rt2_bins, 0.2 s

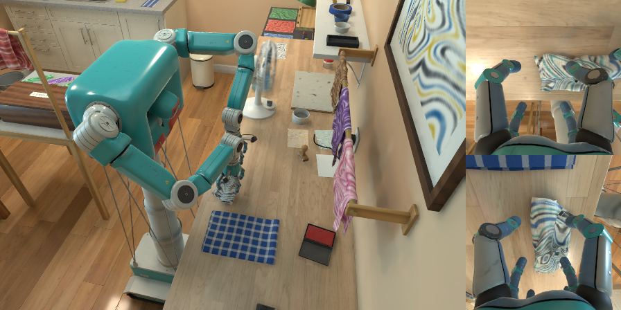R 363 -14 984, -3 0 -100, -71 70 3, 87, tips 0 -50 123, 50 0 123, 0 50 123, -50 0 123. L 349 127 1001, 4 1 -100, 72 -69 3, 88, tips 0 50 123, 51 0 123, 0 -51 123, -50 0 123. Base. Camera 582 -909 2011, -16 71 -69, 98 22 -1

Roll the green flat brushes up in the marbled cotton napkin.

0 128 124 123 128 128 128 73 128 127 128 130 128 128 128 129 129 126 128 128 131 117 117 126 136 128 66 128 131 128 131 128 128 128 125 128 125 128 128 128 128 128
